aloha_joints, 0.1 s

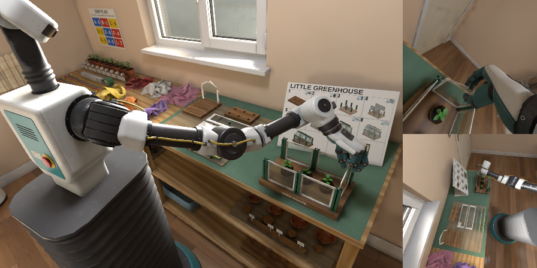R joints 49 40 37 -17 -79 67, 434 -732 935, -12 -10 -99, -12 -99 12, 15, tips 15 32 124, 23 62 125, 6 61 125, -10 41 64, -22 39 57. Torso joints 353. Base. Camera -297 -690 1555, 66 48 -58, 50 -86 -13
[0.860, 0.704, 0.648, -0.296, -1.386, 1.177, 0.16, 0.015, 0.032, 0.124, 0.023, 0.062, 0.125, 0.006, 0.061, 0.125, -0.010, 0.041, 0.064, -0.022, 0.039, 0.057, 0.353, 0.000, 0.000, 0.000]

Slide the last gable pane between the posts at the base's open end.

[0.846, 0.703, 0.775, -0.277, -1.472, 1.117, 0.11, 0.015, 0.035, 0.123, 0.023, 0.061, 0.125, 0.006, 0.060, 0.124, -0.010, 0.041, 0.065, -0.021, 0.039, 0.059, 0.354, 0.000, 0.000, 0.000]
